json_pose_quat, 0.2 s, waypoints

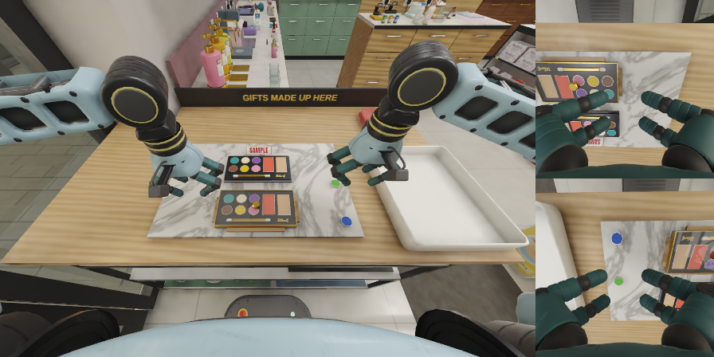R 376 -198 157, 0 0 -100, 0 100 0, 37, tips 19 -27 111, 19 27 111, -19 27 111, -19 -26 111. L 355 161 148, 0 -1 -100, 0 100 -1, 35, tips 19 26 111, 19 -26 110, -19 -26 110, -19 26 110. Base. Head 0 52. Camera 128 0 481, 61 0 -79, 0 -100 0
{"right": {"position": [0.376, -0.198, 0.157], "rotation": [0.001, 0.001, -1.000, 0.001], "gripper": 0.037, "thumb": [0.019, -0.027, 0.111], "index": [0.019, 0.027, 0.111], "middle": [-0.019, 0.027, 0.111], "ring": [-0.019, -0.026, 0.111]}, "left": {"position": [0.355, 0.161, 0.148], "rotation": [0.001, 0.001, 1.000, -0.006], "gripper": 0.035, "thumb": [0.019, 0.026, 0.111], "index": [0.019, -0.026, 0.110], "middle": [-0.019, -0.026, 0.110], "ring": [-0.019, 0.026, 0.110]}, "base": [0.000, 0.000, 0.000], "head": [-0.001, 0.909]}

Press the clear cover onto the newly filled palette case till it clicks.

{"done": true}
